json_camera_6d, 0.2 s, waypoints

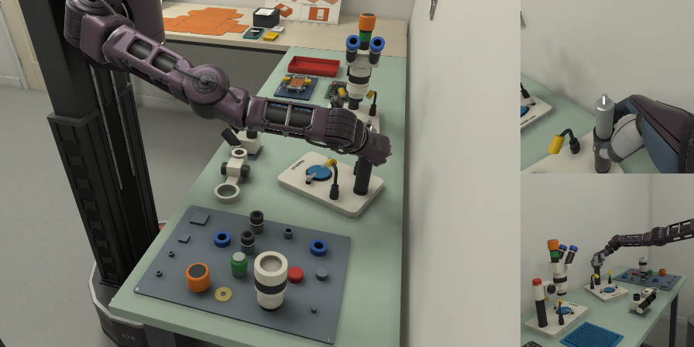R 249 -48 953, 2 28 96, 100 1 -2, 27, tips 12 19 104, 19 58 106, 6 59 105, -9 36 47, -18 35 43. Base. Camera 651, 0 -81 -59
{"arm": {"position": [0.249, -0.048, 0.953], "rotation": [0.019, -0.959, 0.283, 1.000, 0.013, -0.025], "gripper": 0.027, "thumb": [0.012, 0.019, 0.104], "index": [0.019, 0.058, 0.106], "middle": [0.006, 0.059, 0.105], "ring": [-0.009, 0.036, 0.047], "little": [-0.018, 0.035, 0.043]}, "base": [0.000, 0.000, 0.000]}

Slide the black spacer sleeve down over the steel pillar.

{"arm": {"position": [0.249, -0.045, 0.955], "rotation": [0.020, -0.959, 0.281, 1.000, 0.014, -0.024], "gripper": 0.013, "thumb": [0.014, 0.036, 0.099], "index": [0.018, 0.049, 0.102], "middle": [0.005, 0.050, 0.102], "ring": [-0.009, 0.036, 0.047], "little": [-0.018, 0.035, 0.043]}, "base": [0.000, 0.000, 0.000]}
